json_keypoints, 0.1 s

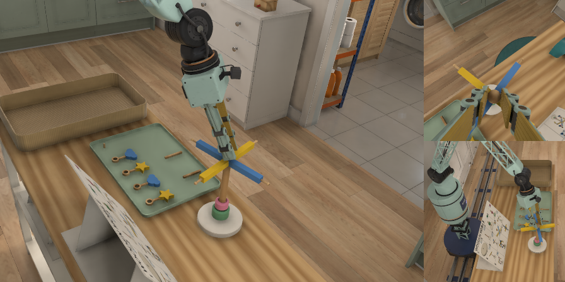R 801 -353 277, 27 -26 -93, -70 -71 0, 28. Camera 195 -1041 946, 51 64 -58, 82 -57 9
{"arm": {"points": [768.7, -321.6, 388.3, 817.6, -336.1, 277.0, 783.7, -370.3, 277.0]}}

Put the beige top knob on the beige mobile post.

{"arm": {"points": [768.8, -321.5, 387.8, 824.7, -328.8, 276.5, 776.5, -377.4, 276.5]}}
